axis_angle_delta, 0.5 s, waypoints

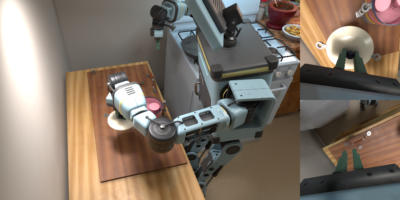R 274 -412 261, 0 0 -100, 3 100 0, 15. L 481 99 214, 0 0 -100, -94 34 0, 21. Base. Camera 402 922 1097, -5 -72 -69, -100 6 0

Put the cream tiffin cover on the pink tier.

right position: 0.0 0.0 0.0
left position: -8.2 -8.3 2.3; rotation: 0.00 0.00 1.00 29.6; gripper: 1.2
base: 0.0 0.0 0.0
